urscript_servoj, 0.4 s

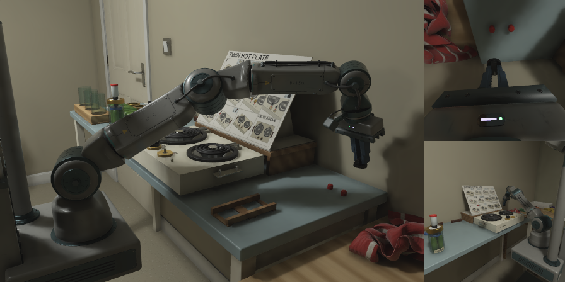R joints 16 55 -43 42 49 78 -47, 709 -339 95, 34 2 -94, -4 100 1, 12. Torso joints 379. Base. Camera -83 -899 412, 49 82 -29, 86 -51 0
servoj([0.2849, 0.9575, -0.7554, 0.7360, 0.8502, 1.3629, -0.8238])
rq_move(228)
set_torso([0.379])
set_base([0.000, 0.000, 0.0000])

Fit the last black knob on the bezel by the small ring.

servoj([-0.0091, 0.6383, -0.8642, 1.2998, 0.7573, 1.2033, -0.9374])
rq_move(254)
set_base([0.000, 0.000, -0.0001])
